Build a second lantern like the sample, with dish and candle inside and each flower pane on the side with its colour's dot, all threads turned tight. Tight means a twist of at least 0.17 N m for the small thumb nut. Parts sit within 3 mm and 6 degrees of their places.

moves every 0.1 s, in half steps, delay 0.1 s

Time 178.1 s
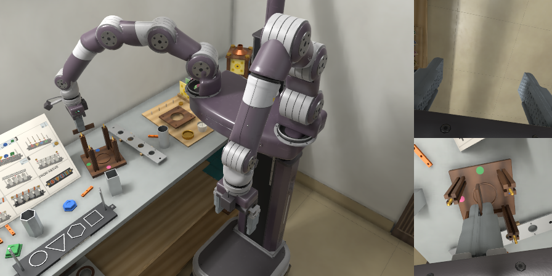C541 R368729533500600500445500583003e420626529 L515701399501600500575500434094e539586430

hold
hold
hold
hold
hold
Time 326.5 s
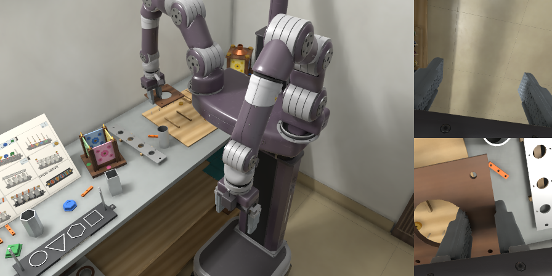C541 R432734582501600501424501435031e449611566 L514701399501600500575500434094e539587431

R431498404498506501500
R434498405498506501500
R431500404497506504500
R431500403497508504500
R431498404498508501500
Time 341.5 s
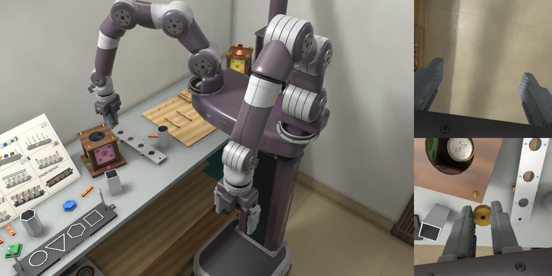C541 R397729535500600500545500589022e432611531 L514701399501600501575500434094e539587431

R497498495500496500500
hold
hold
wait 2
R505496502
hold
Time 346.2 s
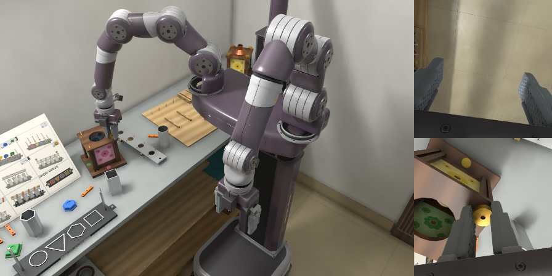C541 R396742535500600500590500455022e427623532 L515701399501600501575500434094e539587431

R498502501501614502500
R498502501500616500500
R498502501501616502500
R498502501501616502500
R498502501498614501500
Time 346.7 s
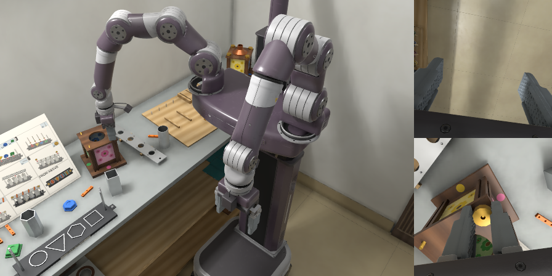C541 R396742535500600501501501400022e426623531 L515701399501600501575500434094e539587431

R499502503501614502500
R499502503501614502500
R499502503501618502500
R499502503500618500500
R499502503500616500500
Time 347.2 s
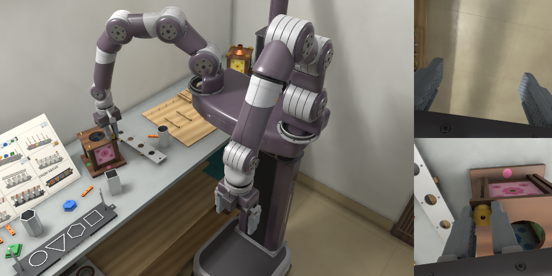C541 R396742535501600500411501455022e426623532 L515701399501600501575500434094e539587431

R499502503501614502500
R500502504501616502500
R502502504500616500500
R502502504502616499500
R502502504502616499500
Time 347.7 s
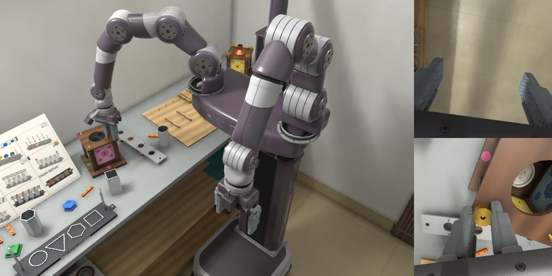C541 R396742535501600499419501559022e427623532 L515701399501600501575500434094e539587431

R501502502500614500500
R501500502500606500500
R501500502500568500500
hold
R501500502500504500500
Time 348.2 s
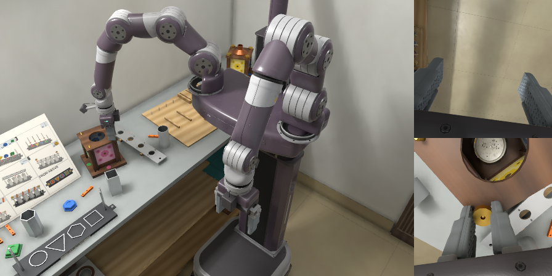C541 R396742535500600499490501600022e427623532 L515701399501600501575500434094e539587431

hold
hold
R501500502502492499511
R501500502503480501500
R503498501501442502500
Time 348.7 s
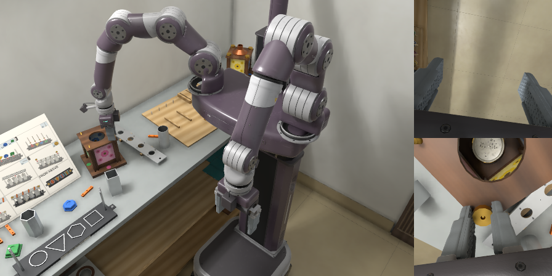C541 R395743535500600500487500599033e426623532 L515701399501600501575500434094e539587431

R503496501500404500500
R503496501500388500500
R504498500500386500500
R504498500500384500500
R502498499500384500500
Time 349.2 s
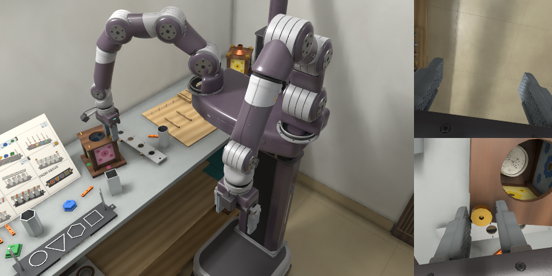C541 R396743535500600500412500548033e427623532 L514701399501600501575500434094e539587431

R502498499500386500500
R503498501500386500500
R503498501498386501500
R503498501500386500500
R503498501500386500500
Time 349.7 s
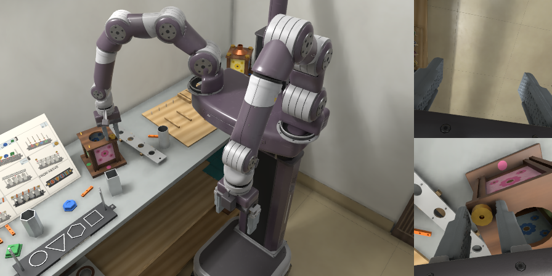C541 R395743535500600500417500444033e426623532 L514701399501600501575500434094e539587431

R503498501500384500500
R503498501500386500500
R504496498500384500500
R504496498500384500500
R503498501500384500500
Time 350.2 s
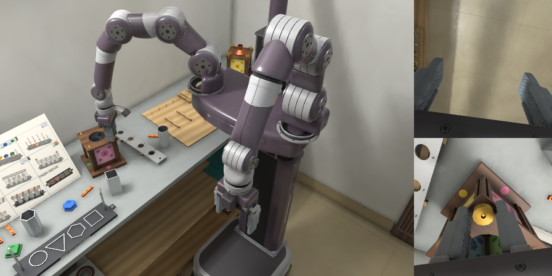C541 R395742535500600500513500401033e426623532 L514701399501600501575500434094e539587431

R503498501500386500500
R503498501500386500500
R503498501500386500500
R503498501501384502500
R503498501501386502500
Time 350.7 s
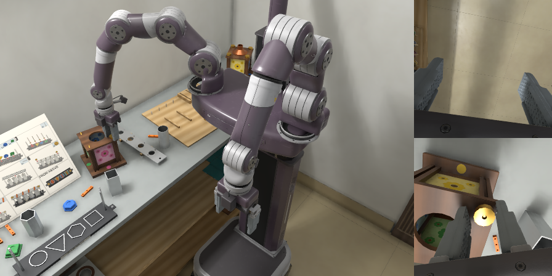C541 R395743535500600500594500467033e426623532 L514701399501600501575500434094e539587431

R504498500500384500500
R502496499500384500500
R502496499500388500500
R503498501500386500500
R503498501498394501500
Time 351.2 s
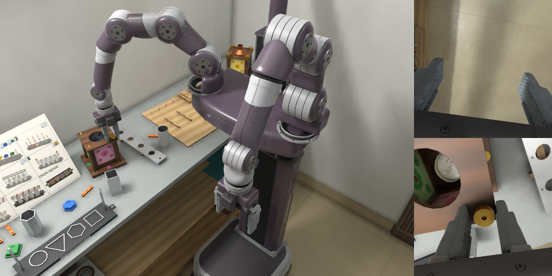C541 R395742535500600500572499570033e426623532 L514701399501600501575500434094e539587431

R503498501498436501500
R504498500500478500500
hold
hold
R502498499501550502467
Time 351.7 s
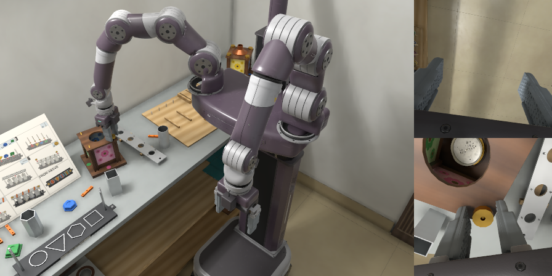C541 R395743535501600500539500592033e426623532 L514701399501600501575500434094e539587431

R503498501501598502500
R503498501500614500500
R503498501500616500500
R502498499500616500500
R500498500500616500500
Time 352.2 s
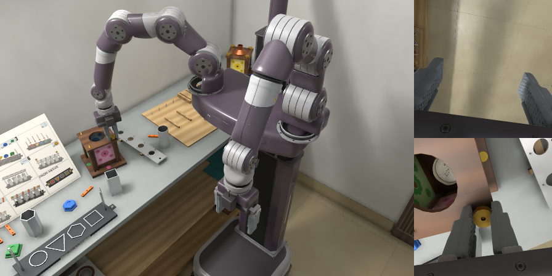C541 R396743535500600500597500525022e426623532 L515701399501600501575500434094e539587431

R500498500500618500500
R500498500500616500500
R500498500501616502500
R498498501500614500500
R498498501500614500500
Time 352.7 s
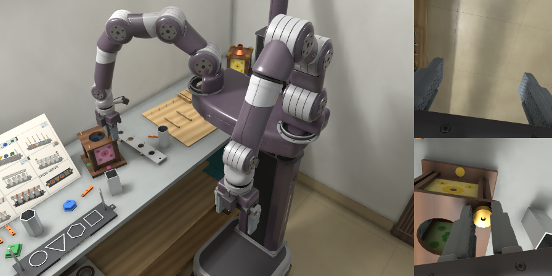C541 R396743535500600500565500424022e426623532 L515701399501600501575500434094e539587431

R498498501501616502500
R498498501501616502500
R496498502501616502500
R496498502501616502500
R496498502501616502500
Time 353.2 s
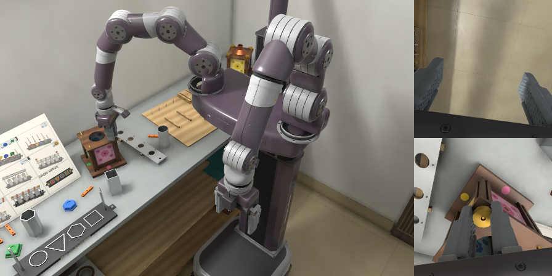C541 R396743535500600500461500408022e426623532 L515701399501600501575500434094e539587431

R496498502501616502500
R498498501500614500500
R498498501500616500500
R498498501501616502500
R499498503501616502500
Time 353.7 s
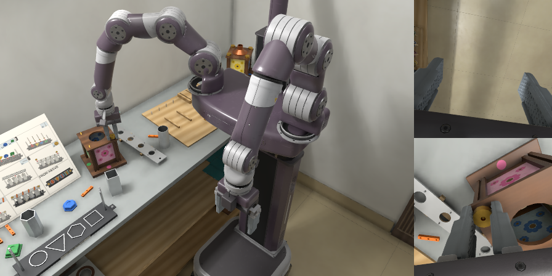C541 R396743535500600500400500494022e426623532 L515701399501600501575500434094e539587431

R501498502500616500500
R501498502500616500500
R501498502500618500500
R503498501500614500500
R502498499500606500500
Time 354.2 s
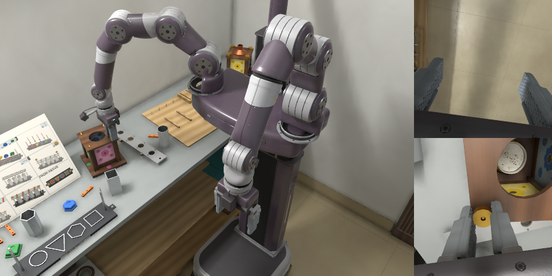C541 R395743535500600500451500587022e426623532 L514701399501600501575500434094e539587431

R502498499500568500500
hold
hold
R502498499500500500500
hold
R502498499500498500511
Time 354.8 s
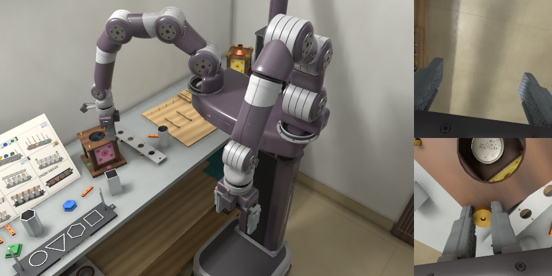C541 R395743535500600500490500600022e426623532 L514701399501600501575500434094e539587431

R502498499500492500500
R502498499500480500500
R504498500500442500500
R504496500500404500500
R503496501500388500500
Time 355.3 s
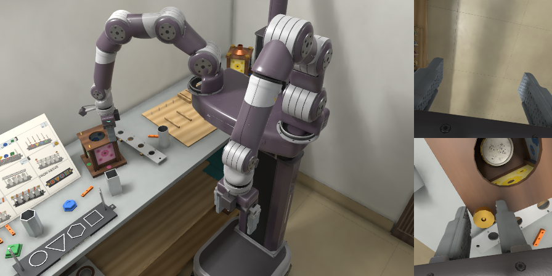C541 R395743535500600500450500586033e426623532 L514701399501600501575500434094e539587431

R503498501500386500500
R503498501500386500500
R504498498500384500500
R504498498500384500500
R503498501498386501500
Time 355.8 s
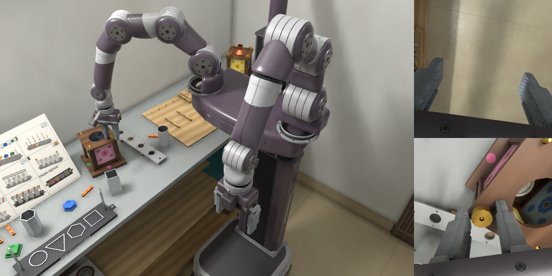C541 R395743535500600500400500493033e426623532 L514701399501600501575500434094e539587431

R503498501498388501500
R503498501500386500500
R503496501500386500500
R503496501500386500500
R503498501500386500500
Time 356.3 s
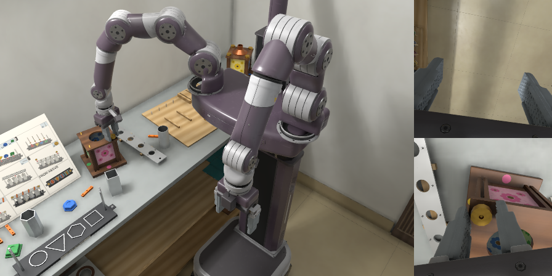C541 R395743535500600500461500408033e426623532 L514701399501600501575500434094e539587431

R504498500500386500500
R504498500500386500500
R503498501501386502500
R502498499501386502500
R502498499500384500500
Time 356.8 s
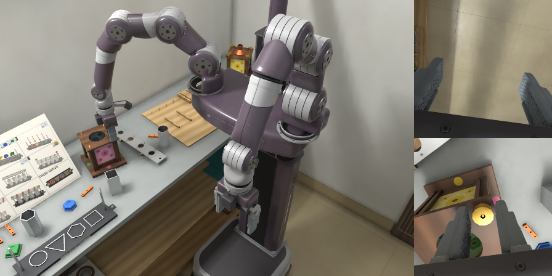C541 R395743535500600500565500424033e426623532 L514701399501600501575500434094e539587431

R503498501500386500500
R503496501500386500500
R503496501500386500500
R503498501500386500500
R504498500500384500500
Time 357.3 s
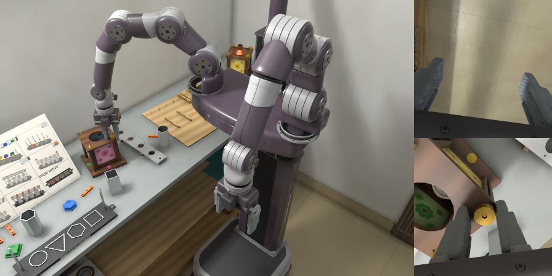C541 R395743535500600500597500524033e426623532 L514701399501600501575500434094e539587431

R504498498501386502500
R502498499499388503500
R503498501498392501500
R503498501500432500500
R503498501
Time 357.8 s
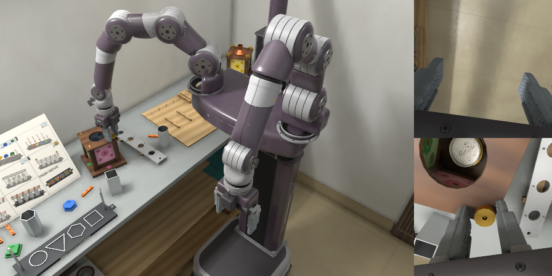C541 R395743535500600500537500593033e426623532 L514701399501600501575500434094e539587431

hold
hold
R503496501500550500467
R503496501500600500500
R502498499500616500500
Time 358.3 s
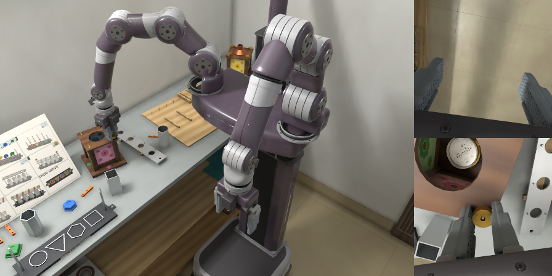C541 R396743535500600500568500573022e426623532 L514701399501600501575500434094e539587431

R502496499500616500500
R500496500500616500500
R500496500500614500500
R500498500500614500500
R501498502500616500500
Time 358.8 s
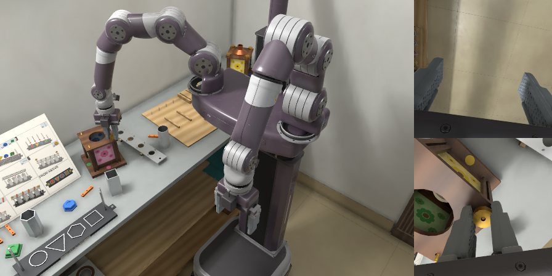C541 R396743535500600500596500472022e426623532 L515701399501600501575500434094e539587431

R499498503500618500500
R498498501500616500500
R498498501500616500500
R496498502500616500500
R496498502500618500500
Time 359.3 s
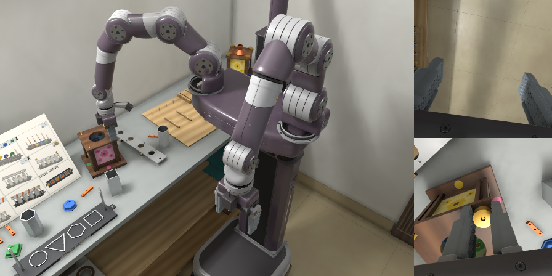C541 R396743535500600500516500401022e426623532 L515701399501600501575500434094e539587431

R496498502500616500500
R496498502500614500500
R496498502501616502500
R496498502501616502500
R496498502501616502500
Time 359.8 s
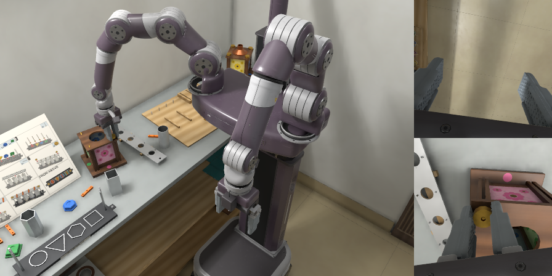C541 R396743535501600500418500443022e426623532 L515701399501600501575500434094e539587431

R498498501501616502500
R498498501501616502500
R498498501500616500500
R498498501500616500500
R500498500501618502500
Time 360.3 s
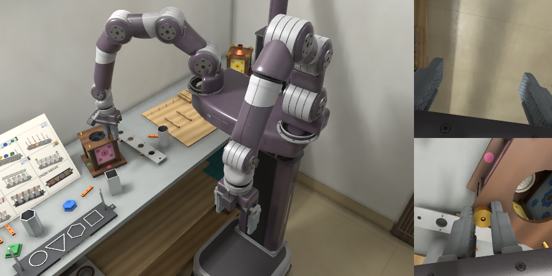C541 R396743535500600500412500548022e426623532 L515701399501600501575500434094e539587431

R500498500501616502500
R500496500500616500500
R500496500500608500500
R502496499500566500500
R503496501500522500500
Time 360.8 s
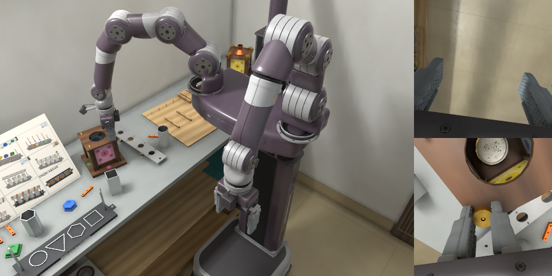C541 R395743535500600500489500599022e426623532 L514701399501600501575500434094e539587431

hold
hold
hold
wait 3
R503494501500494500511
R503494501500480500500
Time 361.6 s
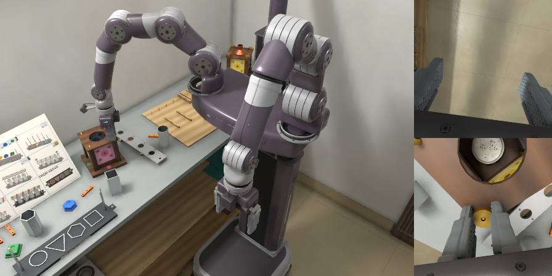C541 R395743535500600500489500599022e426623532 L514701399501600501575500434094e539587431

R503496501500442500500
R504498498500404500500
R504498498500388500500
R503498501500386500500
R503498501500388500500
